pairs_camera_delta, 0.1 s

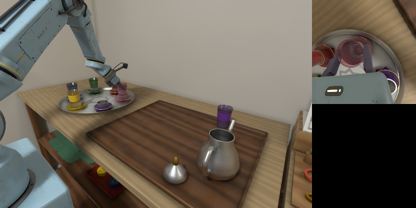R -176 -86 885, 58 59 56, 45 35 -82, 54. Base. Camera 346, 0 -92 -39

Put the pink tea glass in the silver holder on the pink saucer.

position x=+0 y=+0 z=+0 grip=+14 | base forward=+0 left=+0 turn_left=+0.0
